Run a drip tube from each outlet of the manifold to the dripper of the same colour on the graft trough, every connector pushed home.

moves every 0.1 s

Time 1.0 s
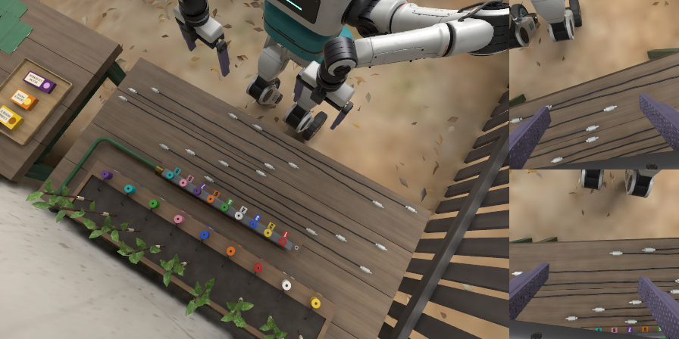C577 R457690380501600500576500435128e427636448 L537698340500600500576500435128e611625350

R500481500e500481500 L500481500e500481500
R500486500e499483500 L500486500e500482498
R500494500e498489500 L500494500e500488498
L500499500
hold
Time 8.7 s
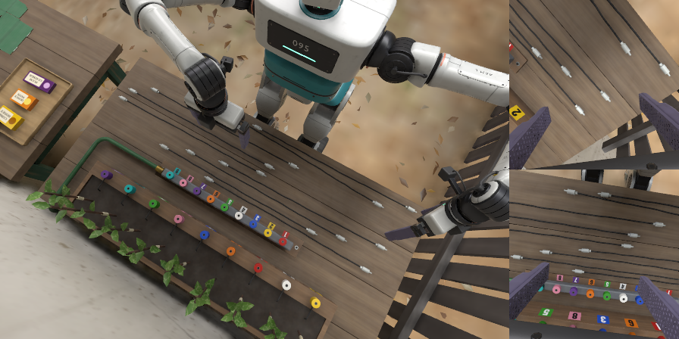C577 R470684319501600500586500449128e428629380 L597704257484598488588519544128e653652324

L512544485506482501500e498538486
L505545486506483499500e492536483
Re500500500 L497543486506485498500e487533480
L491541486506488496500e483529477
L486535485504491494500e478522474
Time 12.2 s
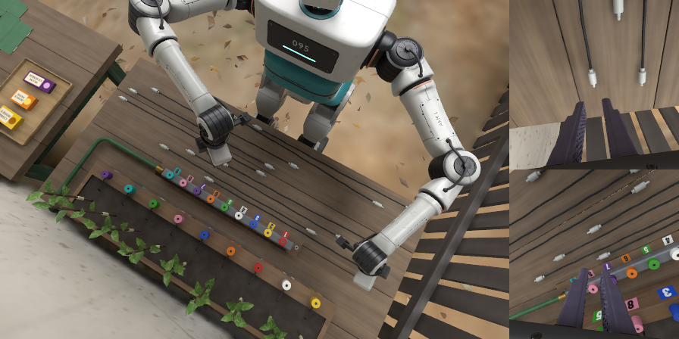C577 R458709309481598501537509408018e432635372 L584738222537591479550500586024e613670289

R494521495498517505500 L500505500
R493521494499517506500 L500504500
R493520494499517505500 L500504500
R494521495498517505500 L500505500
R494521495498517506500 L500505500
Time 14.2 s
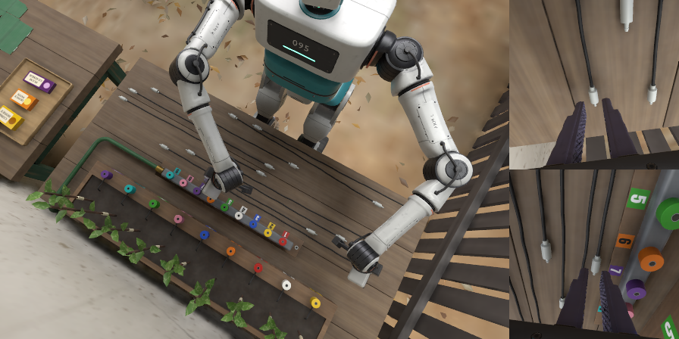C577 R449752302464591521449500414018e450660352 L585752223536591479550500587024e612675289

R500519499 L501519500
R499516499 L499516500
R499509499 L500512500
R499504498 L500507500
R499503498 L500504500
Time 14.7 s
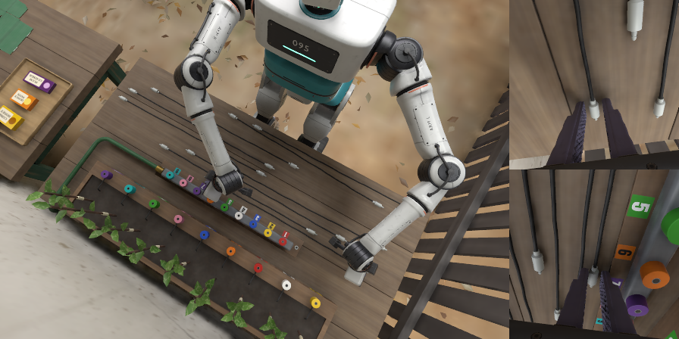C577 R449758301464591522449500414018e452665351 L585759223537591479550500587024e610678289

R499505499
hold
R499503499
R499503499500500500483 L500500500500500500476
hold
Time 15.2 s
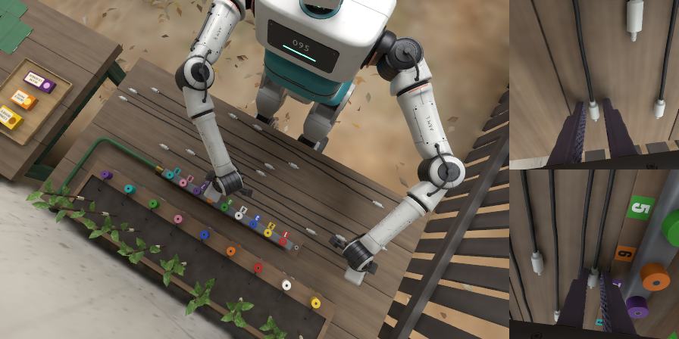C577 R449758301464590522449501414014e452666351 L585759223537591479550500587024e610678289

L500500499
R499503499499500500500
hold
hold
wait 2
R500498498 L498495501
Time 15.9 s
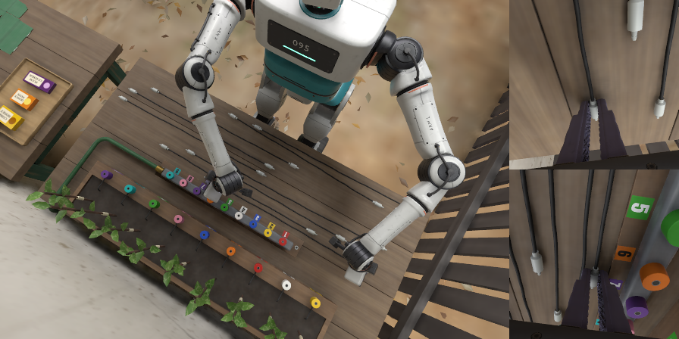C577 R449758301464591522449500414011e452666351 L585759222537591479550500587011e610678289

R503490497 L495486502
R506479496497501498500 L491475503500499503500
R509469494494503494500 L488465503501497508500
R509468493490504491500 L486463502502495513500
R508473493488505490500 L486467501503494516500
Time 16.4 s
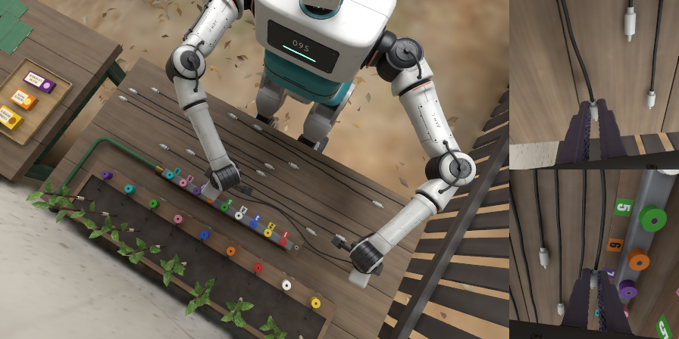C577 R452747298471595514446496416011e447656354 L580745224528594481546505589011e614673289

R507478494487506488500e473478519 L486471500503494518500
R507480494487507488500 L487472499502493518500
R507481494487506488500 L486472499502493518500
R507481493487506488500 L485473499502493518500
R506482493486506488500 L484474498502494518500
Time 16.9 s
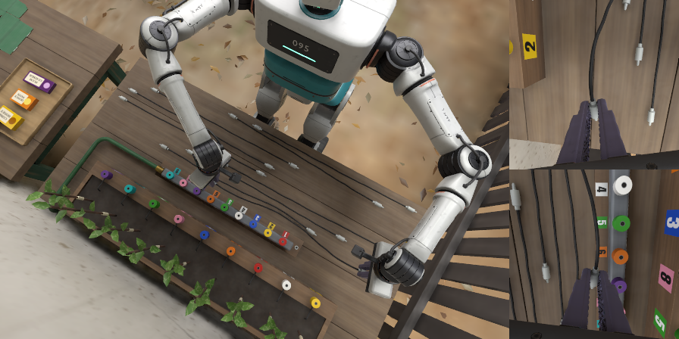C577 R456735295492599492435489425011e432647366 L572729223497599487531513594011e620669292

R506483493486506488500 L484474497502494517500
R507484493487506488500 L483475497503493517500
R507485492487506488500 L482476497503493518500
R508485492486506489500 L481477497502493518500
R508486492486506489500 L480477497502493518500
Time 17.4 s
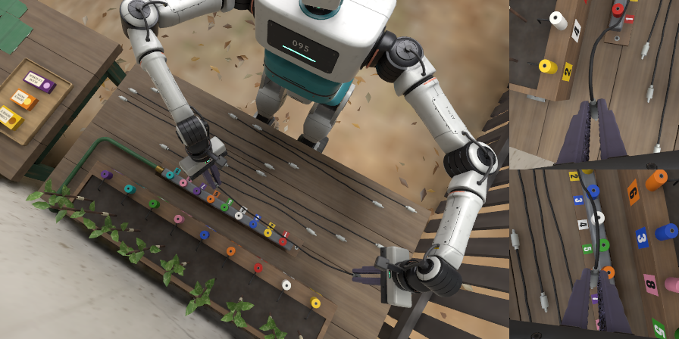C577 R459727291509594469425486435011e421647380 L563717222469594489516516597011e622668293

R508487491487506488500 L479479497502493518500
R509488491487505488500 L477481496502494518500
R510490490486505488500 L475483495502494518500
R510492490486506488500 L473485495502493518500
R510493489486506489500 L472489495502493518500
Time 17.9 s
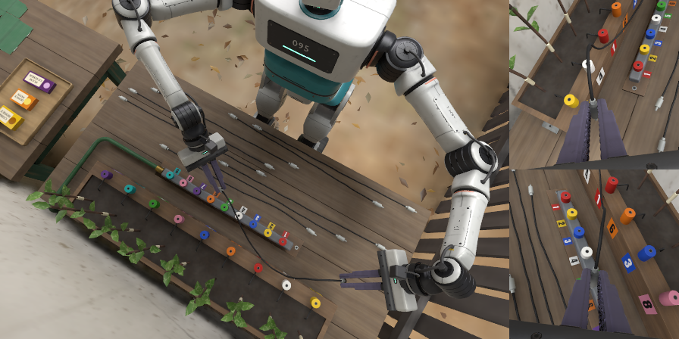C577 R464720285524577441415488449011e414651389 L549706220438578487496514599011e624670294

R511495489486506489500e494510509 L471492495502493518500
R512498489486506488500 L470495495502493518500
R513501489487506488500 L470498495502493518500
R514504486487506488500 L468503494502494518500
R514510483486506489500 L464510493502494518500
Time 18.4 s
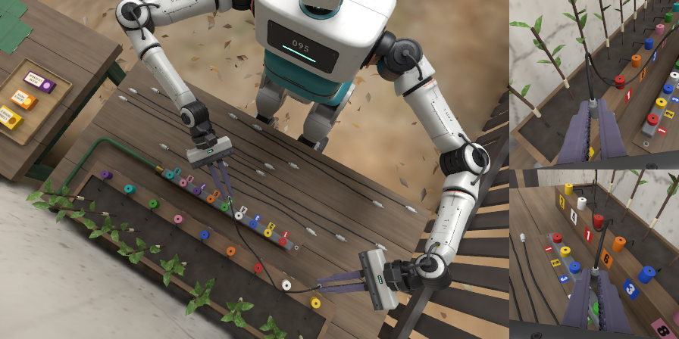C577 R471720279530554422408496462011e411665393 L533704217418554481480505598011e624678295

R512519481488505491500 L463521493502495514500
R511530480493503495500 L465532493501497508500
R510535480497501498500e518548491 L471536493500498503500
R508533483e519542493 L479533495
R504523490e514529497 L488523497
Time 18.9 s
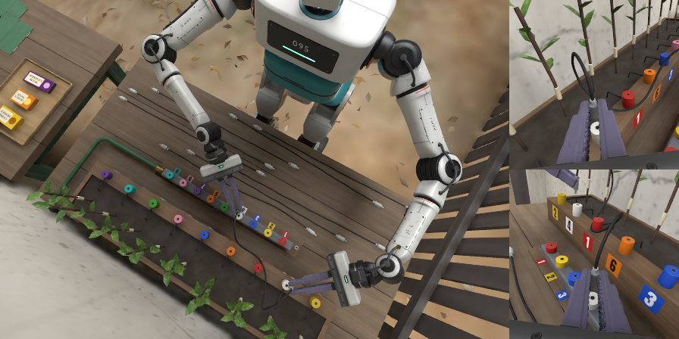C577 R477735269531542415406500466011e418694390 L516719214412542477475500597011e615689293

R501510496e506513500 L496510499
Re501503500 L500502500
hold
hold
R498506500 L500504499500500501500
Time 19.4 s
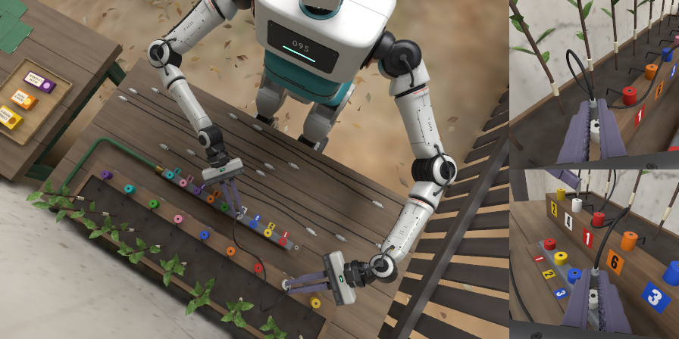C577 R477738268531542415406500466011e420697389 L515722213413543477474500597011e613690293

R496511500e503510504 L501509499
R497513501e504511504 L500512499
R498512501501500500500 L500511500
R499512501 L501511500501500499500
R498515501503500501500 L501515500501500498500
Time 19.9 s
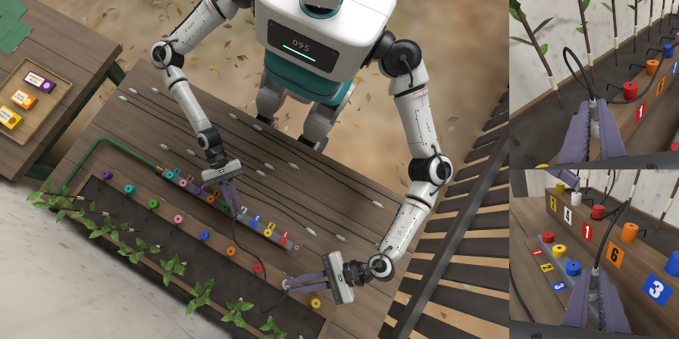C577 R476742268531542415406500466011e421700391 L515726213412541477474500597011e612692293

R497518501504501501500 L501518500501500497500
R496522501505501502500 L502522500502500496500
R495526502506501502500 L502526500502500495500
R493531502508501502500 L503531500502500493500
R492535503509501502500 L503535500503501492500
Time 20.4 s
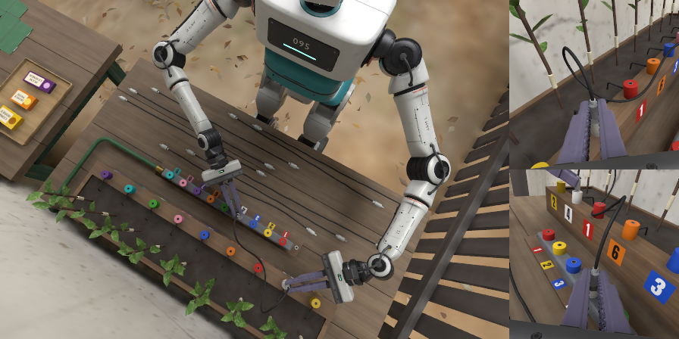C577 R476744268532542415406500465011e421701390 L515727213412540476474501597011e611693293

R492535503510502503500 L504539499504500491500
R493536504510508503500 L504537499504494492500
R493535504510514503500 L504534500504488492500
R495525503508512502500 L503525500503491494500
R497515501505506501500 L502514500502497497500
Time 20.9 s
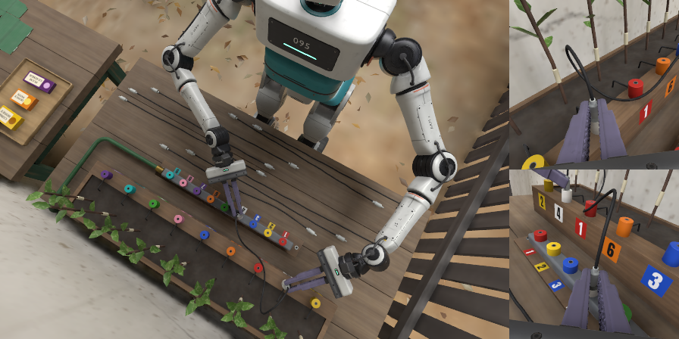C577 R476744268522541412403500476011e426710393 L515728213415541467464501593011e616693295

R499506500503502500500e503506502 L501506500502500499500
R500499499502501500500e503504501 L500499500501500500500
R501498499501501500500e502501500 L500497500
R501497499
hold
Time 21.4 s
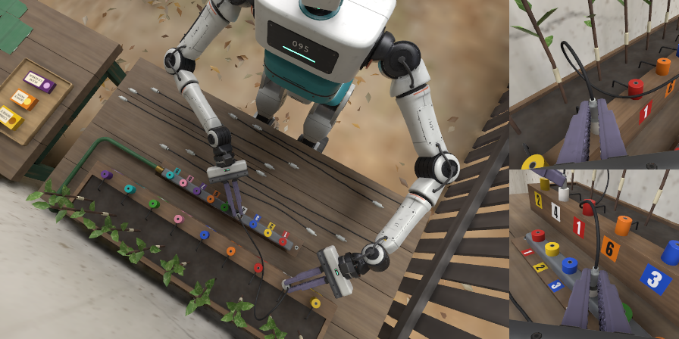C577 R476744268520543412402500478011e427712394 L515728213415542467463500593011e617692295

hold
hold
R501497499499500499510 L500497500500500501510
R501497499499500499509 L500497500500500501509
hold
R500499500
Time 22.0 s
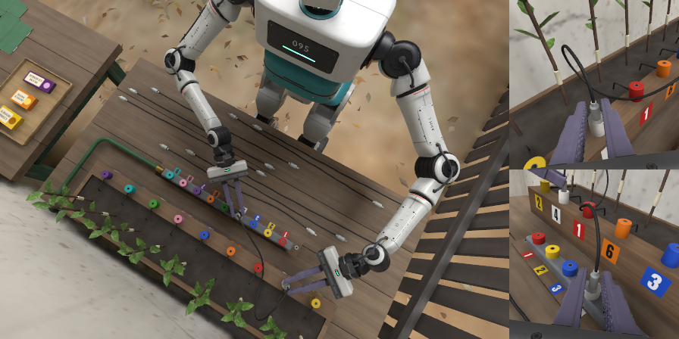C577 R476743268520542412402500478021e427712393 L515726213415541466463500593021e617692295

R499502502 L501503502
R494496512e496503513 L509498506
R489488525e489501525 L520491511
R480484534503499502500e478486529 L525489516500501497500
R473484535506497505504e469469526 L522492520500503493504
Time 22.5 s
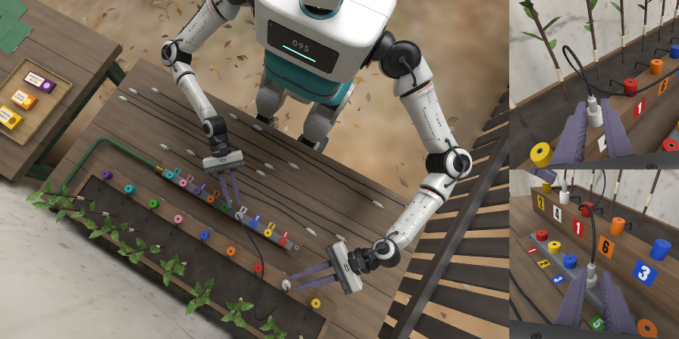C577 R473740275520543412402500478020e422710402 L521724216415542467463500593020e625688298

R472487530509495507500 L515495518499506488500
R475491525512494509500 L510499515499507485500e505481498
R476494520514493510500 L507500513499507483500e498482494
R477496518515493510500 L506502513499508482500e495484493
R477497518515493510500 L505502512499508483500e492487492
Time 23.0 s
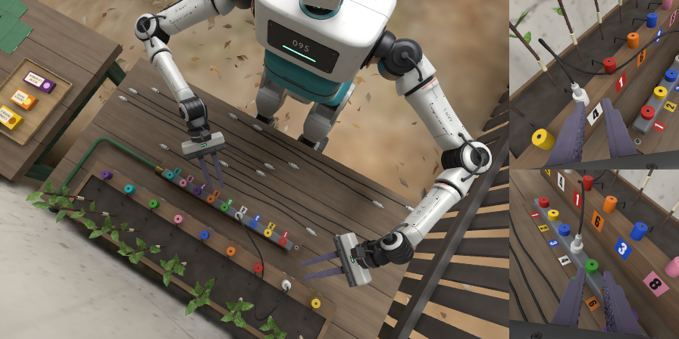C577 R459734289520562424406491467024e410689407 L527722225425561474475510596024e628679297

R478497518514493510500 L505502511499508483500e490490492
R478498517514493510500 L505504512499508482500e488493492
R477499518514494510500 L505504512499507482500e487494492
R478499517514494511500 L505504512499507483500e487492492
R478500518514493511500 L505504512499507483500
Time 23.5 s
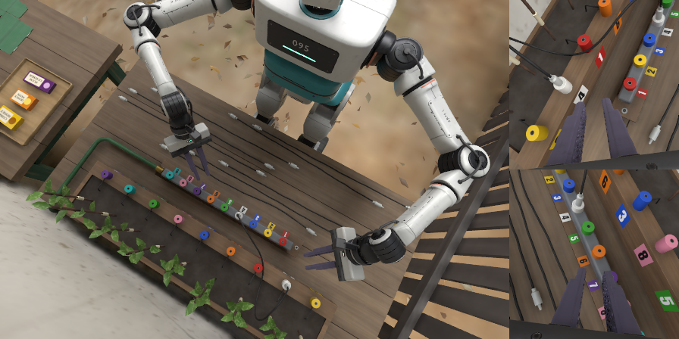C577 R446732300514584448414484451024e408678405 L531724232448584482496518598024e622674293

R478500517514493510500 L505505512499508483500
R477501517514494510500 L504506512499508483500
R477501517514494510500 L505506512499507483500
R478502518514494510500 L505506512499507483500
R478502518514493511500 L504507512499508483500
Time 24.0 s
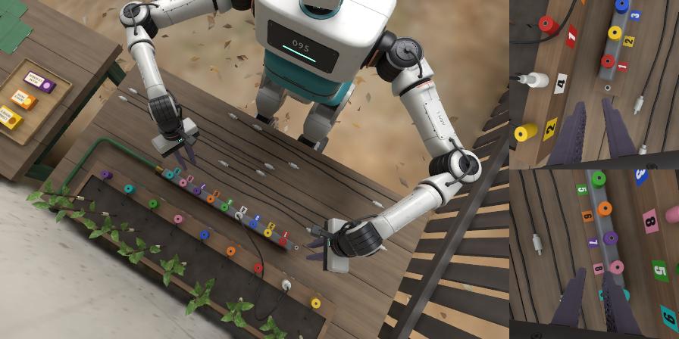C577 R434733310502596473424484436024e409672399 L533727238475596485515519597024e613671289

R478503517514493511500 L504507512499508483500
R478503517513494510500 L505508512499507482500
R477504518513494510500 L505508512499507482500
R477505517514493511500 L504509512499507483500
R478506517514493511500 L504510512499508483500
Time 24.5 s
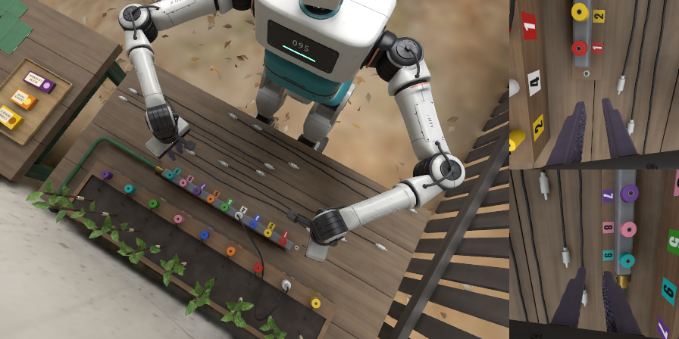C577 R423734319487599495435488425024e411668393 L536731244502599485533514594024e601668285

R479507517514494510500 L505511512499508483500
R478508517513494510500 L505512512498507483500
R476513519513494510500 L505518513499507484500
R472519522512494510500 L506525515499507485500
R476527519509496507500 L505531513499505489500
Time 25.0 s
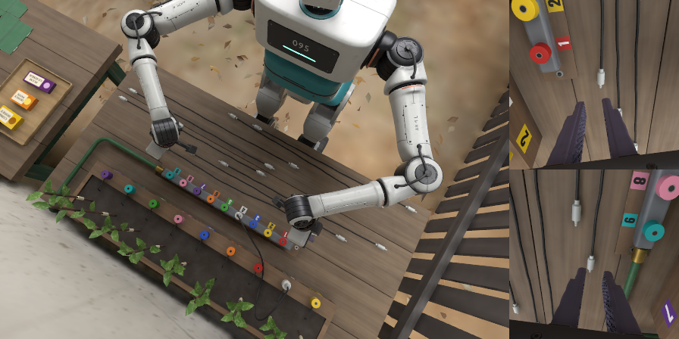C577 R408741330466592519447498415024e412669389 L539740252532592479549502587024e589671284

R483531513 L503533509
R491522507 L502524505
R497509503 L501510502
L500501500500500500500
hold
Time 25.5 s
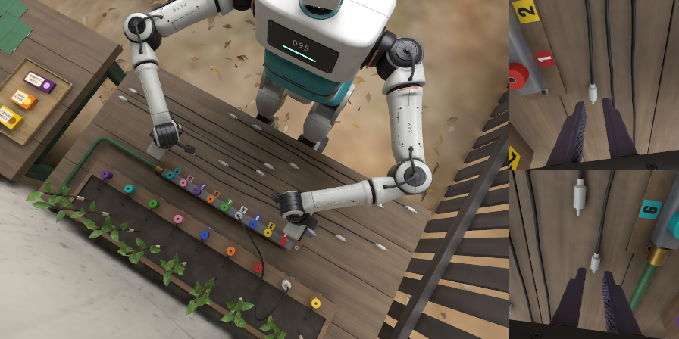C577 R404750334464591522448500414024e412672391 L540750254536591478551501586024e588675285

R500500499 L500500500
R501506499500499500500 L499506501501505500500
R501513498 L499514501501511500500
R501517499 L499518500500509500500
R501517500 L500517500500504500500
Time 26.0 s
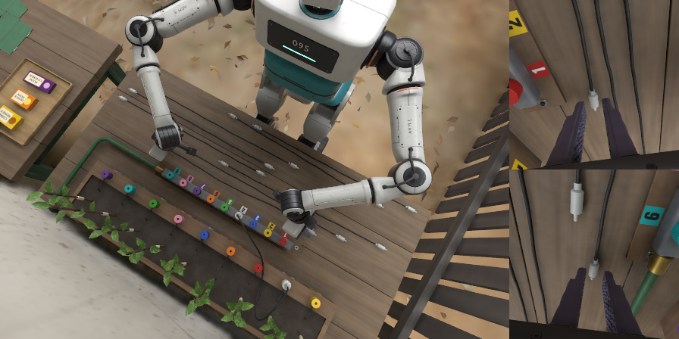C577 R404755334463591521449500414024e413675390 L540755255534591475560500580024e589677285

R501514500 L500513500
R500509500 L500509500
R500504500
hold
R500500500500500500476 L500500500500500500476
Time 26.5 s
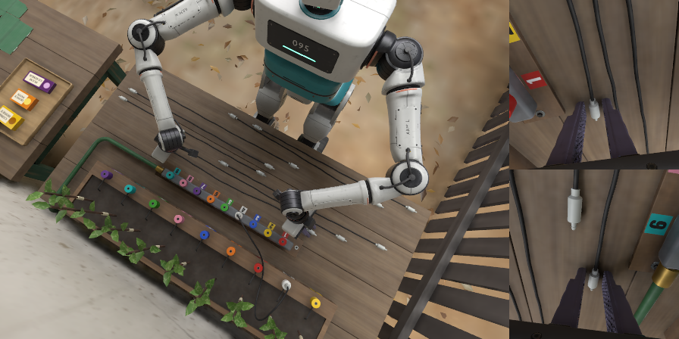C577 R404759334463591521449500414024e413677389 L540759255534591475560500580024e588679285

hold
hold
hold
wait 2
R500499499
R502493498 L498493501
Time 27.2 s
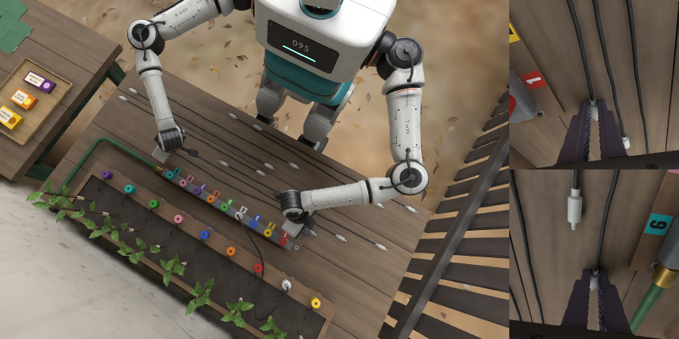C577 R404759334463591521449500414012e413677389 L540759255534591475560500580011e588679285

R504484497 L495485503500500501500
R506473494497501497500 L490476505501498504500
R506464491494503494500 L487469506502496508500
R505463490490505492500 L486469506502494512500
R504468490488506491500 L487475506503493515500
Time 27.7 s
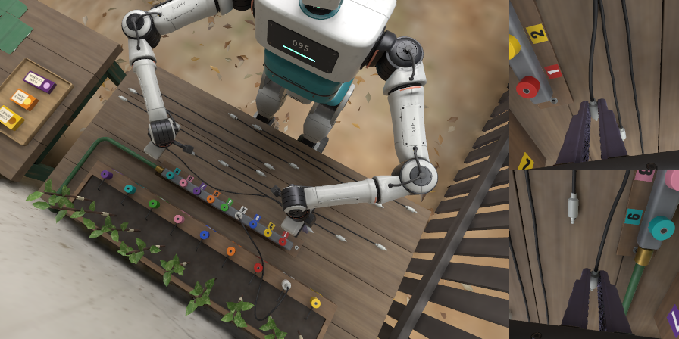C577 R407744330471595514446496416012e411670393 L534746257525594478556505583012e591674285

R503471490487506490500 L486479505504493516500
R502473489487506490500e493489520 L485480504504493517500e510498500
R501474489487507489500 L485481504503492517500e520496503
R501474489487507489500 L485482504503492517500e519494503
R501473487487506490500 L483482505503493517500e519498504
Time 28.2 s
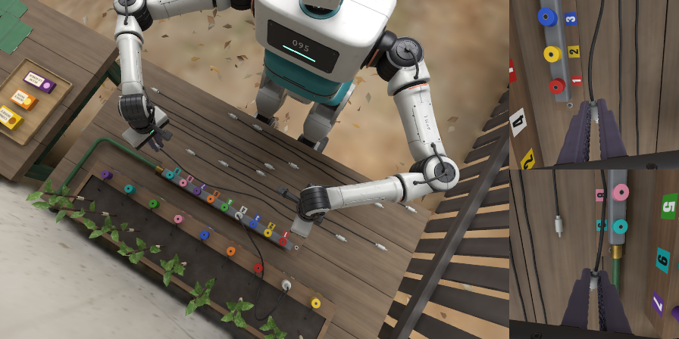C577 R408729324490599492434488426012e407665404 L526735260497599486540514590011e602671286

R501475487487506490500 L482484506503493516500e517502504
R500474485487506490500 L481484505503493516500
R499476485487506490500 L480484505503493517500
R499476483486506490500 L478485506503493517500
R499477483486507489500 L477486506504492517500
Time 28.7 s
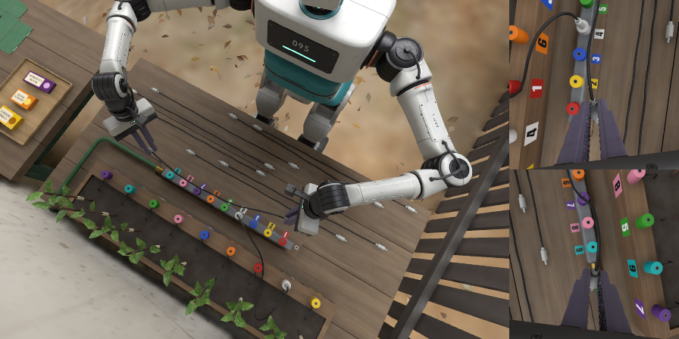C577 R408715316506595468424484438012e406665411 L516726263468594489523519596011e610672288

R499479482487507489500 L475487507504493517500
R499482481487506490500 L475489507503493516500
R500484480486506490500 L474490508503493516500
R499486480486506490500 L473492508503493517500
R499490480487506490500 L472494508503492517500
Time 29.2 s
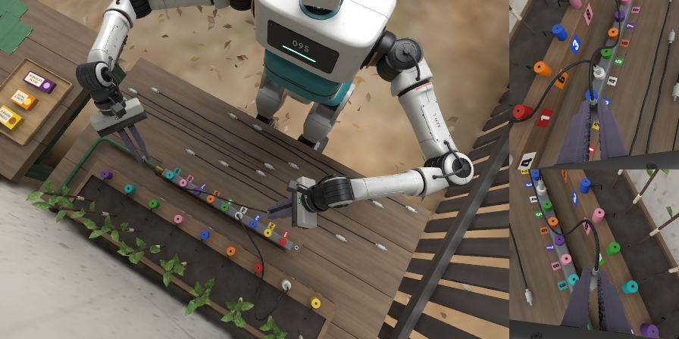C577 R407705305518581444414486452012e405667416 L501720267442581489503516599011e613676290

R499493480487507490500 L472496508503492517500
R498495480486507490500 L472497509503493517500
R499497480486506490500 L472498509503493517500
R499499479486506490500 L472501508503493517500
R499503479487506490500 L472504508503493517500
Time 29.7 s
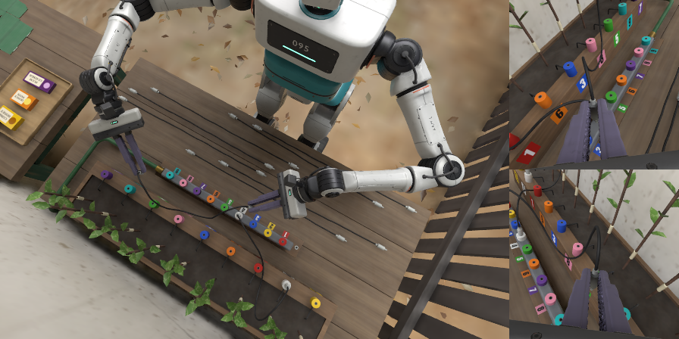C577 R407703294523560424406493465012e405674418 L486719272422560483485508599011e613685291

R499508476487506490500 L469509509503493516500e489528505
R500515472487506490500 L465515509503493515500e481535507
R501526472491504493500 L465525506502495511500
R502535474496502497500 L468534502
R504534478 L476535499
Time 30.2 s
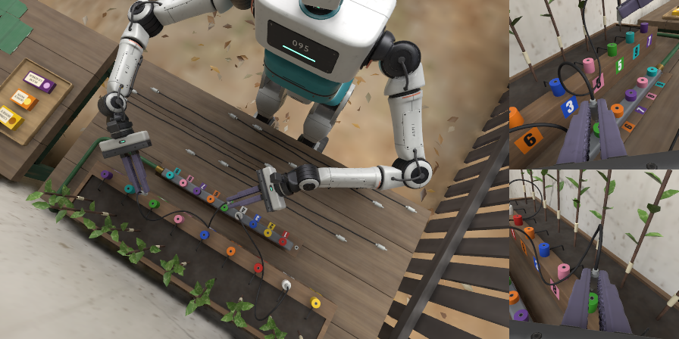C577 R407714280524542413404501474012e408685412 L468730275412543478475499597011e602703295

R504530484 L484530497
R502518492500501501500 L492519498
hold
L500501500500499500500
hold
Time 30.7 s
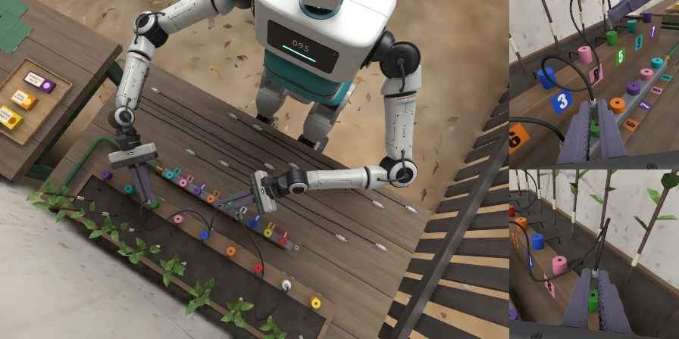C577 R408722276523542412403500475012e410689408 L464739275413543477475500597011e598708297

hold
hold
R500500500
L500499499499500502500
L501497499498501505500
L501497500498501508500
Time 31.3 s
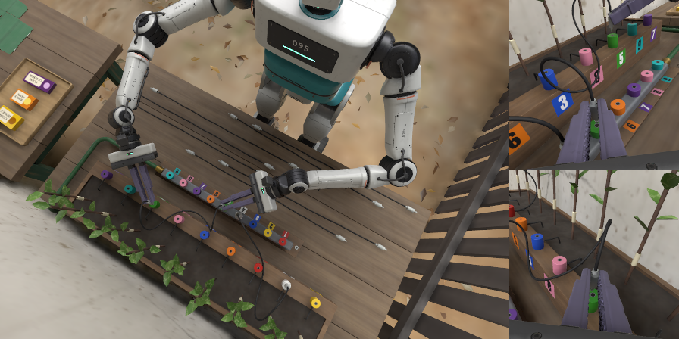C577 R407722276523542412403500475012e410689408 L464738275412541477475500597011e599709298

L502499500497500509500e507521517
L502501500498500508500
L501500500499500505500
hold
hold
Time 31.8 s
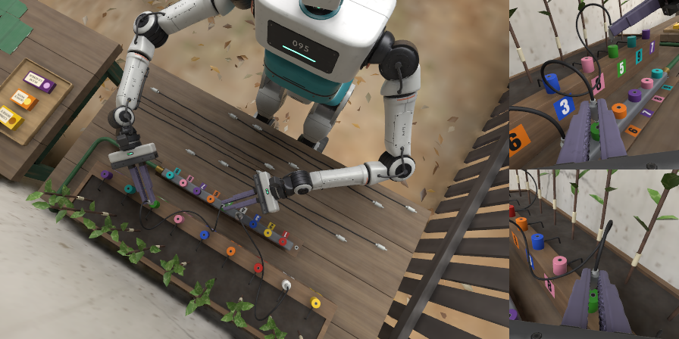C577 R408722276523542412403500475012e410689408 L464738275407529476475500597011e601715304

R498503500 L499504501e498506505
R497507500 L498508501
R498510500 L499511500
R499511501 L500511499500500499500
R500511501501500500500 L501512499500500498500e498505504
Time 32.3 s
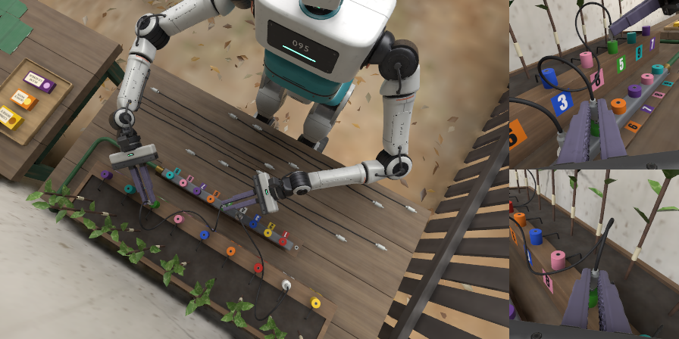C577 R407725276523542412403500475012e411691407 L464741275407528476475500597011e600718306

R500514501502500500500 L501515499501500497500e498506505
R500518501504500500500 L502519499502499496500
R500521502 L502523498502499495500
R500526502505499501500 L503527498502500494500
R500530503507499501500 L503532497503500492500
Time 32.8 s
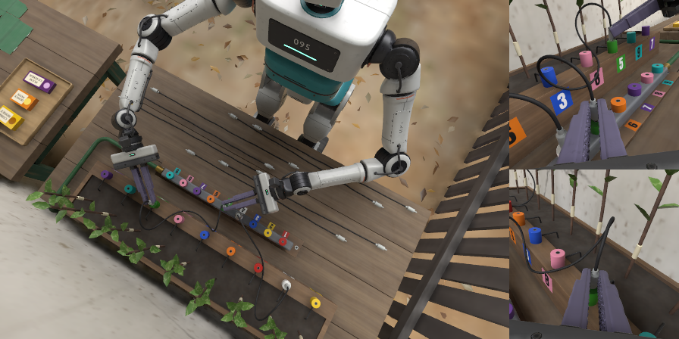C577 R407727276522541412403500475012e412693407 L464742275407527476475500597011e600719307

R500534503508499501500 L504536497504499490500
R499534503509500501500 L504540497503498489500
R499536504509506501500 L504540498504493489500
R499534504509511500500 L504537498504487490500e488536539
R500525503506508500500 L503526498503490493500e489531537
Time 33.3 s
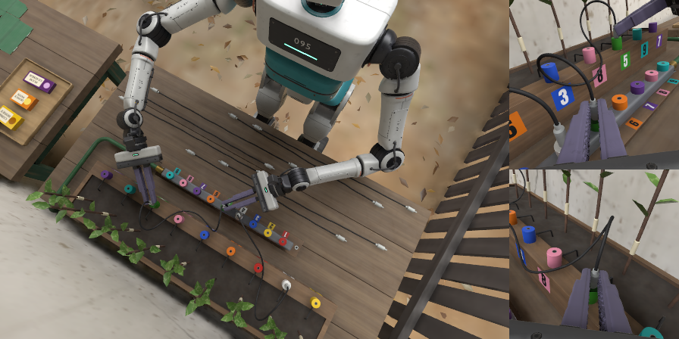C577 R407728276514542410401499484012e410691409 L464743275409528468467501594011e597727315

R500514502504502499500 L501515499503496496500e493516521
R500506501502500499500 L500507500502499497500e496508511
R500499500501500500500 L499500500501499499500e494507510
R500497500 L499498500
hold
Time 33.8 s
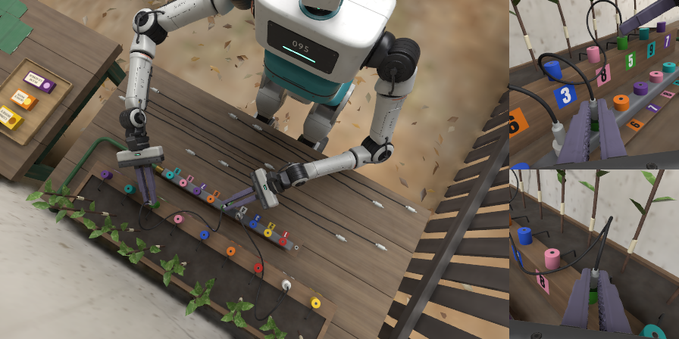C577 R407728276512542410401500486012e409689410 L464743275411528465464500593011e595733323

hold
R500497500499500500510 L499498500500500500510
R500497500499500500509 L499498500500500500509
hold
hold
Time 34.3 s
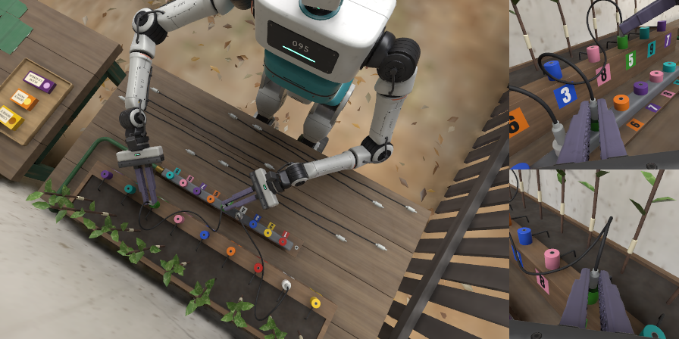C577 R406727276512542410401500486022e409689410 L464743275411529465464500593011e595733323

R501501501
hold
hold
hold
R500498507 L508499502e506502506
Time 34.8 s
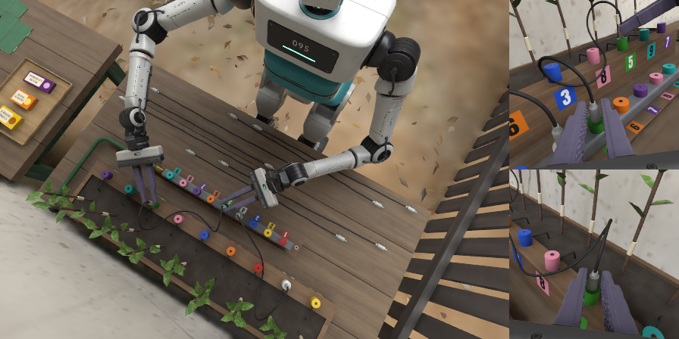C577 R407727276512542410401500486021e409689410 L464742275411529465464500593020e594733323

R499492520 L523493505e519504512
R500489530502499501500 L537488504500500498500e533496505
R505490532504498502500 L545486500500502495500e543483491
R508494527507496504504 L545487495499504491504e543472478
R508497520511494507500 L538490493499505486500e534466470
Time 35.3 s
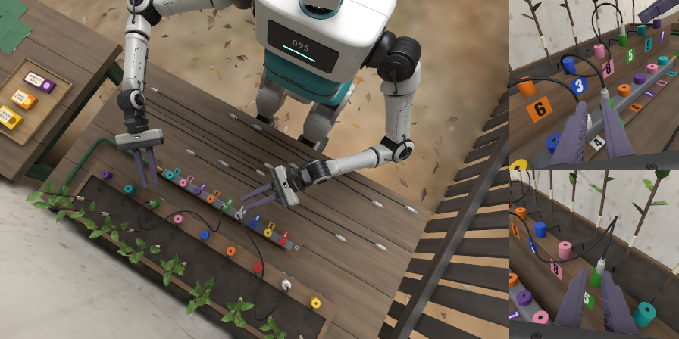C577 R408722290513547413401497484021e406681423 L483736275412535467466504594020e612727321

R507499516513493509500 L531493492499506483500
R506501514513493509500 L528495492499507482500
R506502513514493509500 L528496492499507482500
R507502512514493509500 L527496491499507482500
R507503512514493509500 L527498492499507483500
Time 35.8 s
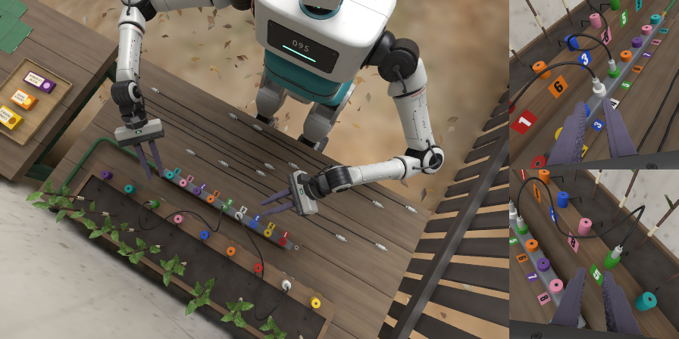C577 R412722297514569429406487469025e405675420 L499733271425561476481515597024e620709306

R507503512513493508500 L527498492499506483500
R507503512513493508500 L526498491499506482500
R507504512514493509500 L526499491499507482500
R507505512514493509500e501487484 L527499491499507482500
R507504512513493509500 L527500491499506483500
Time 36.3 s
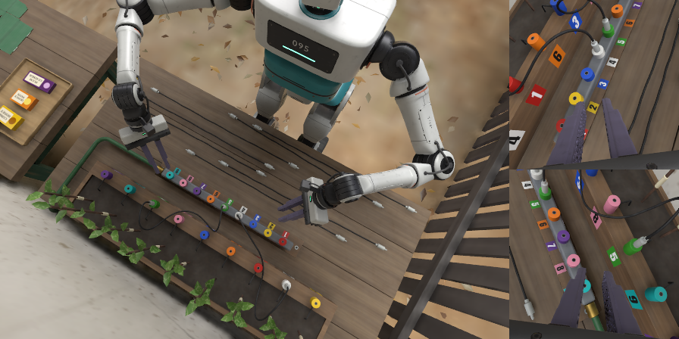C577 R416724304509587451414482453025e406669412 L513732266446582482499520598024e619698299

R507504512513493509500 L526500492499506483500
R507506513514493509500 L526501491499506482500
R507506512514493509500 L526501491499507482500
R507506512513493509500 L527502492499507482500
R507506512513494509500 L527502492499506483500
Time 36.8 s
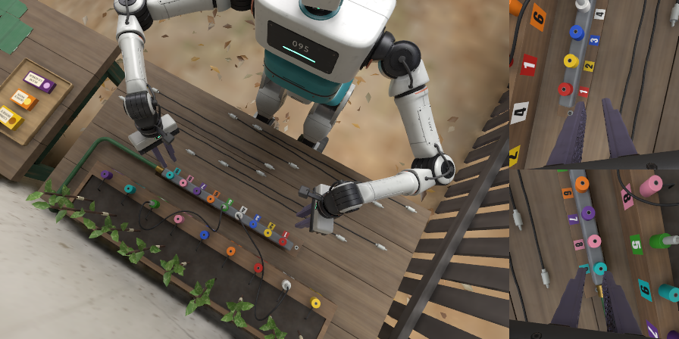C577 R420727311498597474424482437025e408665402 L528733261473595486518520596024e614692294

R507507513513494509500 L526502491498506483500
R507507512513493509500 L526503491498506482500
R507508512514493509500 L526504492499506482500
R507509512514493509500 L526505491499506483500e494485494
R507510512513493509500 L526506491499507483500e498479494
